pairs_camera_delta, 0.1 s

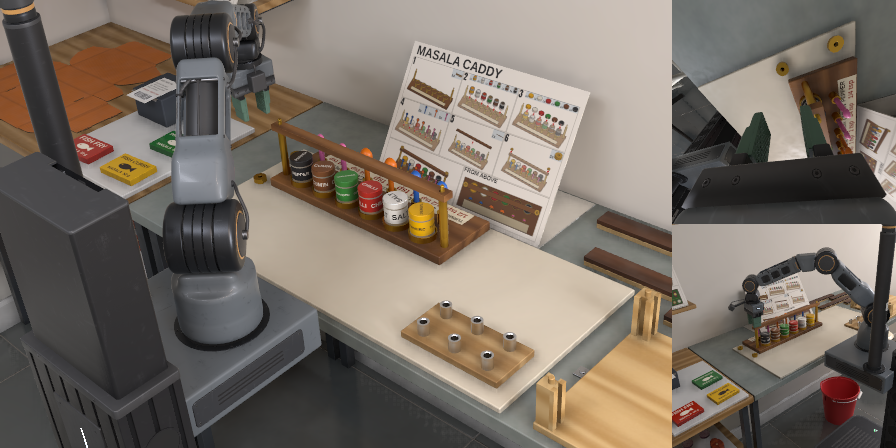R -170 -234 2032, 10 83 55, 82 -38 43, 39. Base. Camera 1096, -9 -83 -55

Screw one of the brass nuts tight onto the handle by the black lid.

position x=-16 y=+6 z=+21 rotation rx=-1.0 ry=-8.7 rz=-5.8 | base forward=+0 left=+0 turn_left=+0.0
